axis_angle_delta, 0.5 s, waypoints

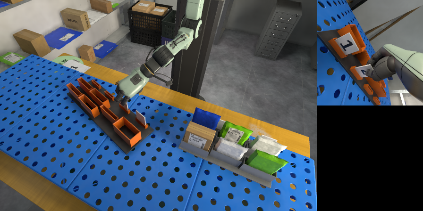R 567 -206 166, -2 -52 -86, 93 -33 18, 0, tips 19 47 148, 30 65 150, 8 64 149, -13 51 68. Camera 1048 94 774, -62 -18 -76, -29 96 1

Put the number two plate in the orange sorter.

position: 0.0 0.0 -1.2; thumb: 0.2 2.3 -0.9; index: -0.2 -1.1 -0.4; middle: 0.0 -0.9 -0.4; ring: 0.0 0.1 0.0
